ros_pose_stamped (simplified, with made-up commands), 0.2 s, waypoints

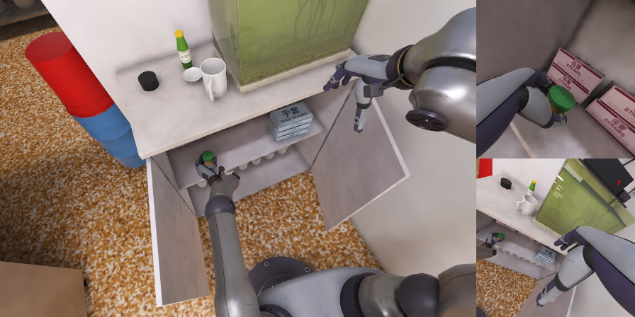R 443 -137 1209, 0 0 -100, 100 0 0, 106, tips 16 -12 136, 28 115 137, 6 116 138, -18 116 134. L 765 201 562, 81 -37 -46, -42 -91 0, 51, tips 17 -25 139, 26 -93 141, 6 -91 142, -15 -88 136. Camera 154 174 1623, 47 -9 -88, -26 -96 -4
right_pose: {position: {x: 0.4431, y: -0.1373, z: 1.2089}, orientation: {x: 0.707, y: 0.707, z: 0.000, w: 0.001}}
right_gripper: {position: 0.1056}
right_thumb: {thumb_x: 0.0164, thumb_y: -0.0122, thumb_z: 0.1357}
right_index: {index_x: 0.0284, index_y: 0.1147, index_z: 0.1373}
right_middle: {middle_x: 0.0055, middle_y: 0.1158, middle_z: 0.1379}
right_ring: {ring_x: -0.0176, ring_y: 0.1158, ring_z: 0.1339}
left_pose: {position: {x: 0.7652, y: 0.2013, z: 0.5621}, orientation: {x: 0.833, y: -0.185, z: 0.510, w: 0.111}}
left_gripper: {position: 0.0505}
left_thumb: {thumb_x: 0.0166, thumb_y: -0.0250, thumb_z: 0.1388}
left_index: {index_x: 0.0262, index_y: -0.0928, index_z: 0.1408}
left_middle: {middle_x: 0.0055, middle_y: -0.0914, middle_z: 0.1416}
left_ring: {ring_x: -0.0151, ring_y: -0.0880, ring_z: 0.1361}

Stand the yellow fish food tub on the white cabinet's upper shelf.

right_pose: {position: {x: 0.4430, y: -0.1374, z: 1.2089}, orientation: {x: 0.707, y: 0.707, z: 0.000, w: 0.000}}
left_pose: {position: {x: 0.7699, y: 0.2028, z: 0.5457}, orientation: {x: 0.833, y: -0.184, z: 0.510, w: 0.109}}
left_gripper: {position: 0.0361}
left_thumb: {thumb_x: 0.0158, thumb_y: -0.0424, thumb_z: 0.1350}
left_index: {index_x: 0.0253, index_y: -0.0871, index_z: 0.1410}
left_middle: {middle_x: 0.0055, middle_y: -0.0858, middle_z: 0.1408}
left_ring: {ring_x: -0.0141, ring_y: -0.0815, ring_z: 0.1355}
